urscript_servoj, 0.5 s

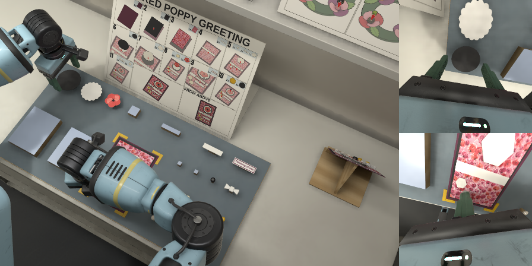R joints 94 10 -97 98 76 -83 60, 387 26 30, 0 0 -100, 50 -87 0, 0. L joints 82 26 -55 56 59 -95 -69, 618 290 50, 0 0 -100, -100 0 0, 79. Torso joints 478. Base. Camera 211 -362 1107, 37 20 -91, 48 -88 0
servoj([1.6375, 0.1673, -1.6907, 1.7142, 1.3281, -1.4525, 1.0509]) # right
rq_move(255) # right
servoj([1.4273, 0.4600, -0.9634, 0.9758, 1.0278, -1.6653, -1.2048]) # left
rq_move(72) # left
set_torso([0.478])
set_base([0.000, 0.000, 0.0000])

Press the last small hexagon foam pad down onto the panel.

servoj([1.6245, 0.1654, -1.6986, 1.7028, 1.3149, -1.4421, 1.0449]) # right
servoj([1.4286, 0.4591, -0.9634, 0.9733, 1.0277, -1.6650, -1.2061]) # left
set_base([0.000, 0.000, -0.0001])
